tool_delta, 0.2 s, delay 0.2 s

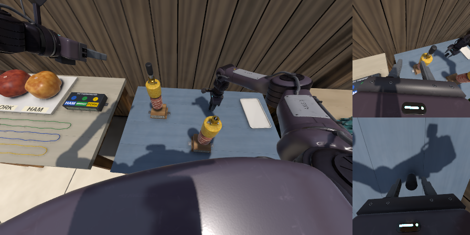R 252 680 497, 0 100 0, 3 0 100, 55. L -285 248 408, 34 65 68, 90 0 -44, 48. Base. Camera 739, 0 86 51, 100 0 0

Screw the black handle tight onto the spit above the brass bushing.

R500500514500500500493 L500500499 B500500500
